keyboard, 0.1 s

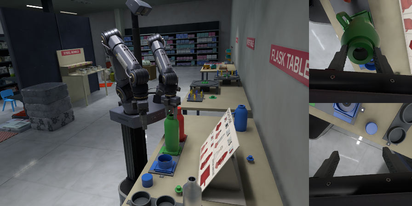R -77 382 898, 0 100 0, 20 0 -98, 84. L 72 445 1130, 0 100 1, 74 1 -67, 49. Base. Camera 690, -2 30 95, 100 6 0

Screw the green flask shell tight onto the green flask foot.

L> f2 x10
